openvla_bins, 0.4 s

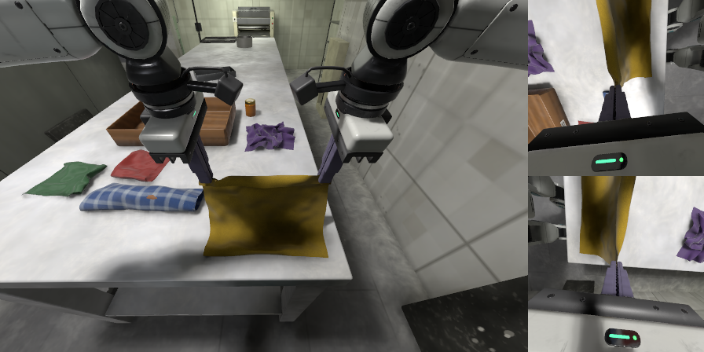R 130 -1 374, 0 58 81, 0 -81 58, 2. L -124 -1 374, 0 58 82, 0 82 -58, 2. Base. Head 0 45. Camera 428, 0 -71 -71

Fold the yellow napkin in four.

129 125 155 128 128 128 11 128 124 155 128 128 128 11 128 128 128 128 128
